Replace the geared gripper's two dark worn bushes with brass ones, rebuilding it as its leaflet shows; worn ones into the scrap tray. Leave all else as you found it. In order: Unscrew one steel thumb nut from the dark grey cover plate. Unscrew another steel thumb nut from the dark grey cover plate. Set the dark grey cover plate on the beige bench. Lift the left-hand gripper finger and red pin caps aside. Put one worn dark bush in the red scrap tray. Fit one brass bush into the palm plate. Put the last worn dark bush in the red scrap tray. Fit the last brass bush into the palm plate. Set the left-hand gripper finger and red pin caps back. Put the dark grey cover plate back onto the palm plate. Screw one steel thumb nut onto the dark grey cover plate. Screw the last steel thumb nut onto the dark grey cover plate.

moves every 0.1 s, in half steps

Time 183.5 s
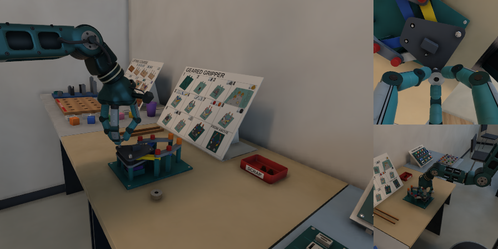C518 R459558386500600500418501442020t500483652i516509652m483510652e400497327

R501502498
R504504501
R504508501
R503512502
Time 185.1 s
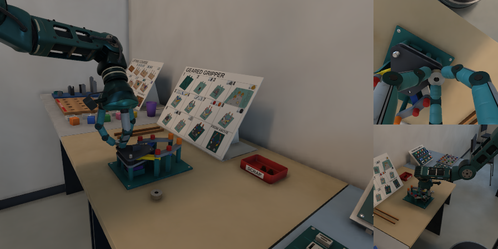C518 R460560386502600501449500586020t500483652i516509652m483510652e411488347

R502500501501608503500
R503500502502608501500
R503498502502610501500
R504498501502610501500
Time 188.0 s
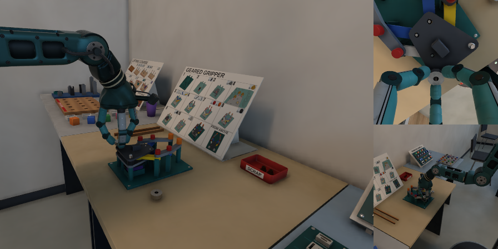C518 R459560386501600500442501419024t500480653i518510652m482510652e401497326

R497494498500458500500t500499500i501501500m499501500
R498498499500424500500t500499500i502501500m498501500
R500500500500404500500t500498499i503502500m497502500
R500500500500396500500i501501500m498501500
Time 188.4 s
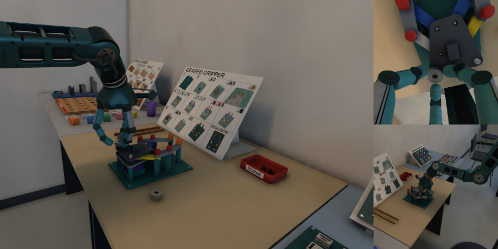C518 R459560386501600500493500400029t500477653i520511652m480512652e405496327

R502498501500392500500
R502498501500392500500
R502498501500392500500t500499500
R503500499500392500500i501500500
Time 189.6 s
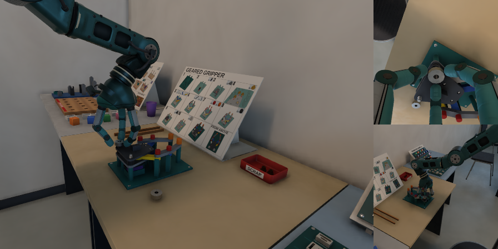C518 R459560386501600501575498566032t500476652i521512652m479512652e429475353

R499500502498392499500
R500498500498392499500
R498500499498394499500
R498500499498394499500
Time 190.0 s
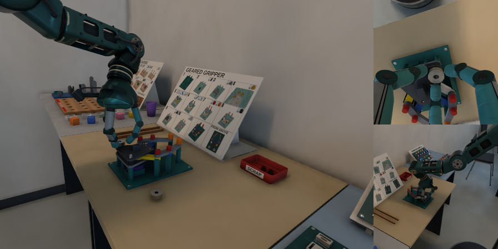C518 R459560386500600501507499600032t500476652i521512652m479512652e422479355

R500500500498392499500
R500500500499392497500
R498502499499394497500
R497502501498394499500
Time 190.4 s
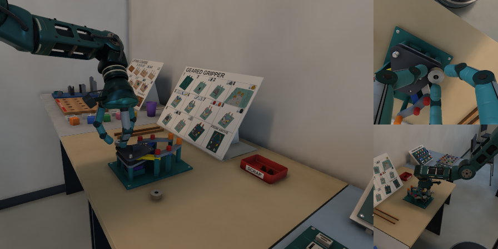C518 R459560386500600501435500576032t500476652i521512652m479512652e411488347

R498500499498392499500
R498500499501392498500
R498500499501394498500
R498500499501394498500
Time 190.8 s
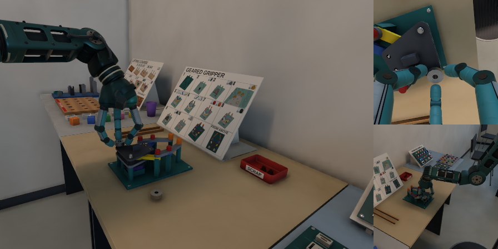C518 R459559386500600500400500507032t500476652i521512652m479512652e403494335

R501502498501394498500
R501502498500398500500
R501502498501420498500
R500504500501450498500
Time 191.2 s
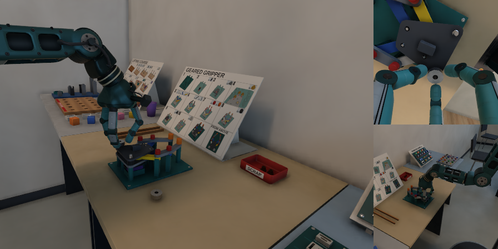C518 R459560386501600501416501445032t500476652i521512652m479512652e400497327

R500506500500474500500
hold
hold
hold
R501500498500502500500t500504500i498499500m503498500
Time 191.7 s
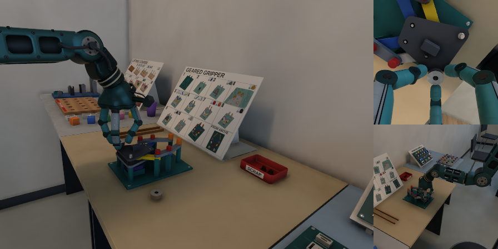C518 R459560386501600500421501439032t500476652i521512652m479512652e400497327

R501500498500504500500t500505500i497498500m504498500
Rt500505500m504498500
R497500501500504500500t500500499i497498500m501500500
R498500499500504500500t500499500i496498501
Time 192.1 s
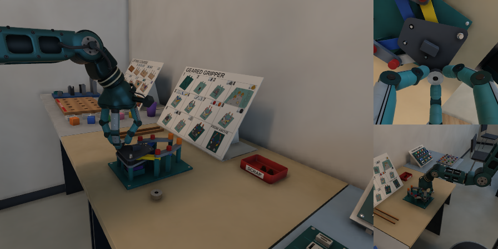C518 R459560386501600501419501441026t500479653i518510652m482511653e400497327

R498500499500510500500
R500500500502542501500t500504499i497498498m504497498
R499500502502574501500t500509496i493496495m511494495
R501500503500594500500t500511495i490494494m513492494
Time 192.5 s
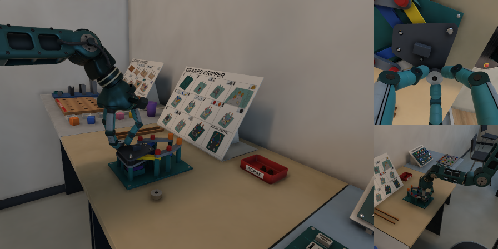C518 R459560386500600501406501467023t500479652i516509652m483510652e400497329

R500500500499604502500t500512495i489493494m513492493
R500498500500610500500t500512494i487492493m515491492
R500498500500610500500t500514494i486491492m516490491
R500500500500608500500t500515493i485491491m517489490
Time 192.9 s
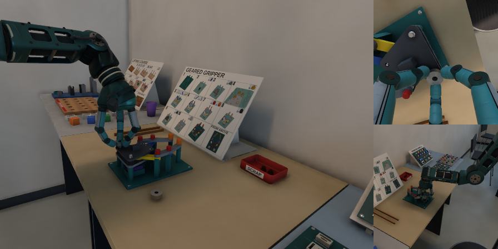C518 R459560386501600501406500533021t500480652i515509651m484509652e405493339

R500500500499608502500m517489490
R500498500501610503500i485491491m517489490
R501498498501610503500i485491491m517489490
R501498498499608502500
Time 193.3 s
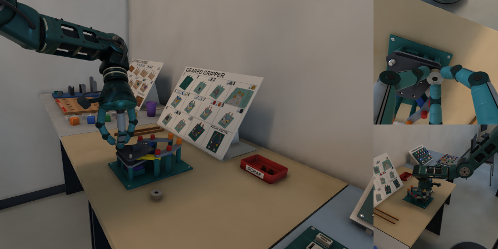C518 R459561386501600502458499591021t500481652i515509651m484509652e415485351

R501498498499608502500
R501498498502608501500
R501498498502608501500
R499500497502610501500m517489490
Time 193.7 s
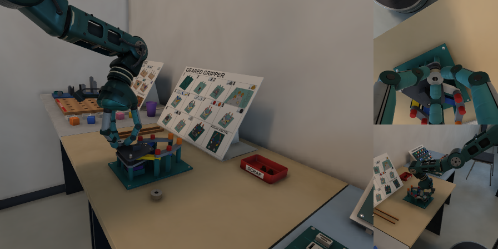C518 R459561386502600501543499590021t500481652i515509651m484509652e426475356

R499500497501610503500m517489490
R499500497502610504500m517488490
R501500498503610502500i484490491m517488490
R499500497503608499500i484490491m517488490
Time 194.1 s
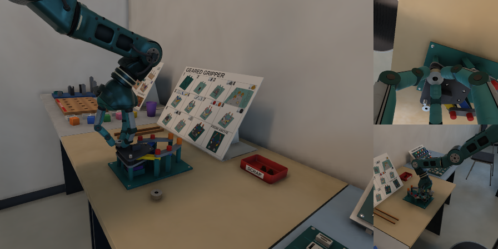C518 R459560386501600500591499541021t500481652i515509651m484509652e430476351

R499500497503608499500i484490491m517489490
R498500499503610499500m516489490
R498500499503610499500m516489490
R498500499503610499500m516489490
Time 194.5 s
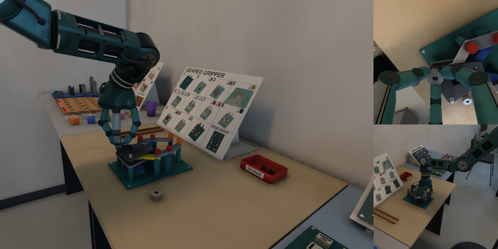C518 R459560386501600499589499455021t500481652i515509651m484509652e424486340

R498500499503610499500m516489490
R498500499503610499500m516489490
R498500499504610498500m516489490
R498500499504610498500m516489490
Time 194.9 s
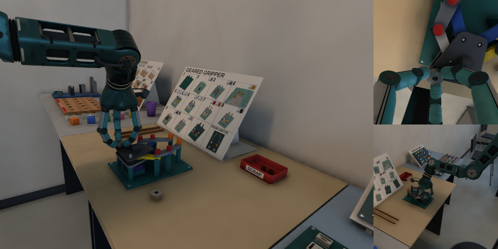C518 R459561386500600500531500405020t500481652i515509651m484509652e412493330

R498500499501610498500i484490490m516489490
R498498499501606498500i484490491m516489491
R500498500502600497500i485490491m516489491
R499498502502578497500i485490491m516488491
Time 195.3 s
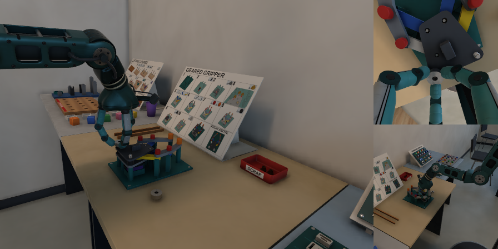C518 R459561386499600500456500410021t500481652i515509651m484509652e403497326

R499498502502542497500i485490491m516488491
Ri485490490m516488490
Ri485490490m516488490
Ri485490491m515488491
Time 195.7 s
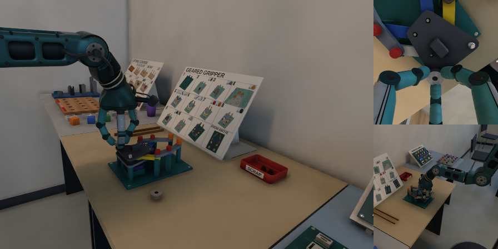C518 R459561386500600501440501420020t500481652i515509651m484509652e401497326

R500496500499498497500t500508497i491494496m509493496
Rt500501500i499499500m501499500
R500494500t500499500i501500500m499500500
R500492500500498500500t500499499i501501499m499501499
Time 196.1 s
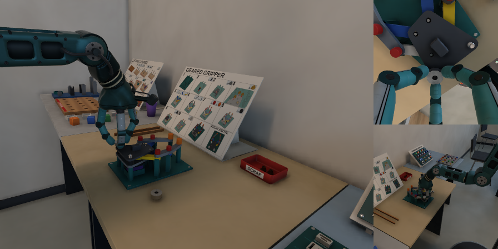C518 R459560386500600501441501419024t500478653i517510652m483510653e401497326

R500492500500480500500t500499499i501501499m499501499
R501496498498442499500t500498500i501501500m498501500
R501500498498412499500
R502500501500400500500t500499500
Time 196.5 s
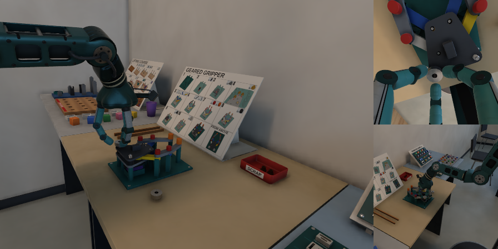C518 R459560386501600500482500402028t500476652i518510652m481511652e404497326

R502500501500394500500
R502500501500392500500i501501500m499501500
R502500501500392500500i502501500
R502500501500394500500
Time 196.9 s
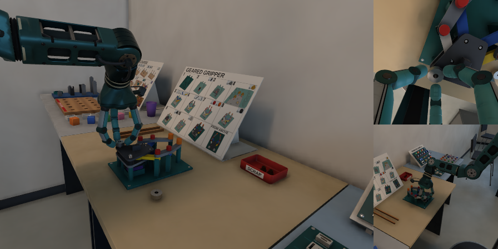C518 R459560386501600501557500418030t500476652i519511652m480511652e414492332

R502498501500392500500m499501500
R500498500500392500500
R500500500498392499500
R500500500497394501500i501501500
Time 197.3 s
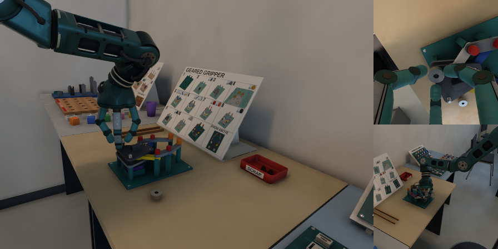C518 R459560386501600501596499473031t500476652i520512652m479512652e425485341

R502498501497394501500
R502498501498394499500i501500500
R499500502498392499500i500500501
R497500501498392499500
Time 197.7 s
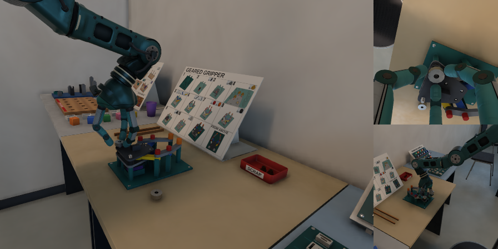C518 R459560386501600501588499548032t500476652i521512652m479512652e430476352

R499498502498392499500
R499498502498394499500
R500500500498394499500
R498500499498392499500
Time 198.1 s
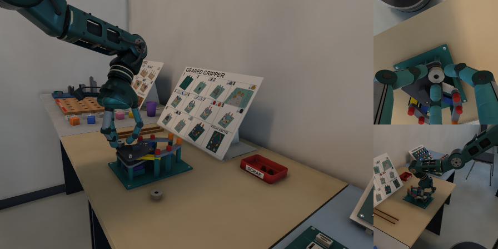C518 R459560386500600501518499598031t500476652i521512653m479512652e424477356

R500500500499392497500
R498500499499394497500
R498502499498394499500
R498502499498392499500
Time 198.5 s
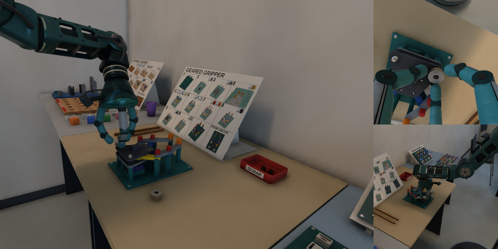C518 R459560386500600501444500583031t500476652i521512653m479512652e413486349

R500500500501392498500
R498500499501392498500
R498500499499394497500
R498500499499394497500
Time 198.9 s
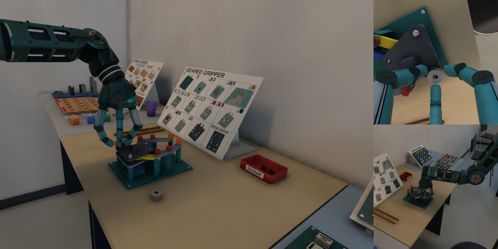C518 R459559386501600500402501519031t500476652i521512653m479512652e404494337

R498500499500394500500
R500502500500394500500
R503502499501404498500
R501504498501432498500
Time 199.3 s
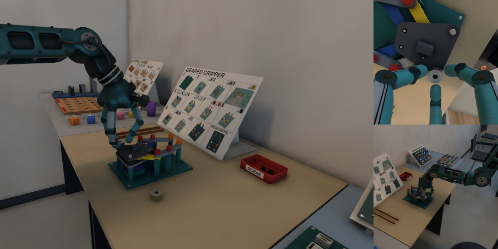C518 R459560386501600500414501449031t500476652i521512653m479512652e400497328

R501506498501460498500
R500504500502482501500
hold
R500500500
